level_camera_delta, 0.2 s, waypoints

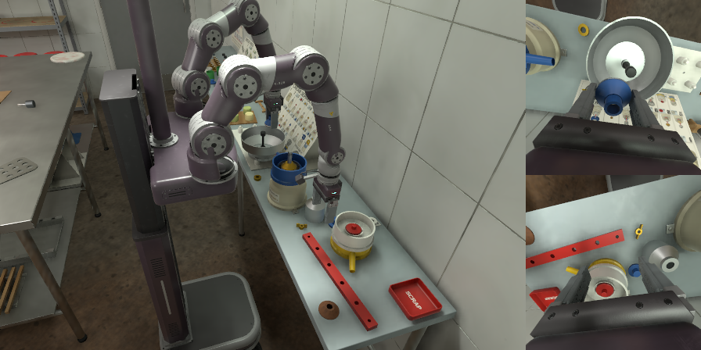R 207 741 836, 0 100 -1, -29 1 96, 86. L 46 674 1337, 0 100 1, -29 -1 96, 59. Base. Camera 1688, 1 58 81, 100 -1 0

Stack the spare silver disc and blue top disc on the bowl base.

R502491554502499500500 L513487448498500500490 B500500500
